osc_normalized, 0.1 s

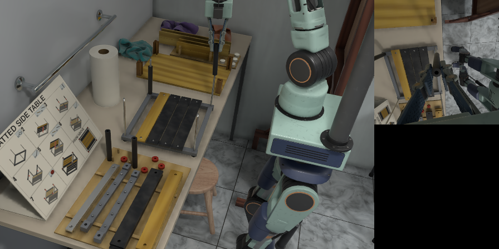R 355 -297 305, -6 0 -100, -98 -17 6, 18. Camera 135 1094 1049, 17 -76 -63, -96 -27 7

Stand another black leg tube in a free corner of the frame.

[-0.016, 0.001, -0.052, 0.001, -0.019, -0.004, 0.82]
